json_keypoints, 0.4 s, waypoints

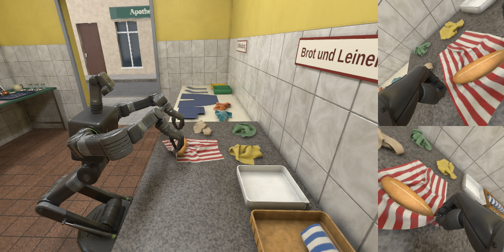R 509 -111 74, 0 1 -100, 100 -3 0, 0, tips 14 40 125, 21 50 125, 3 49 125, -13 47 122, -28 49 110. L 510 112 83, 0 0 -100, -100 3 0, 0, tips 13 -43 123, 21 -51 126, 4 -51 125, -13 -50 121, -27 -53 109. Base. Camera 564 -1005 604, 1 91 -41, 100 -3 -3
{"right": {"points": [508.6, -112.1, 194.4, 499.1, -111.0, 74.3, 519.1, -111.6, 74.4], "thumb": [14.3, 39.5, 124.6], "index": [21.3, 49.7, 125.4], "middle": [3.3, 48.8, 125.1], "ring": [-12.7, 47.1, 122.0], "little": [-27.7, 48.8, 109.6]}, "left": {"points": [510.5, 112.0, 203.3, 500.2, 112.7, 83.3, 520.2, 112.1, 83.3], "thumb": [13.2, -42.8, 123.1], "index": [21.5, -50.5, 125.7], "middle": [3.5, -51.0, 125.4], "ring": [-12.6, -50.5, 121.3], "little": [-27.3, -53.1, 109.2]}, "base": [0.0, 0.0, 0.000]}

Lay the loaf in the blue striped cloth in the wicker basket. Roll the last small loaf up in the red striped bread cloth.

{"right": {"points": [508.9, -111.2, 194.2, 498.5, -111.2, 74.2, 518.5, -111.8, 74.1], "thumb": [20.0, 75.7, 105.4], "index": [18.6, 28.5, 114.4], "middle": [4.8, 39.5, 119.8], "ring": [-12.6, 47.0, 122.0], "little": [-27.6, 49.1, 109.6]}, "left": {"points": [493.5, 111.1, 201.4, 455.5, 111.5, 81.1, 533.2, 108.6, 81.7], "thumb": [13.7, -8.3, 123.3], "index": [22.0, -82.1, 126.8], "middle": [3.2, -81.9, 125.8], "ring": [-12.6, -80.4, 122.2], "little": [-28.0, -83.2, 110.1]}, "base": [0.1, 0.3, 0.000]}
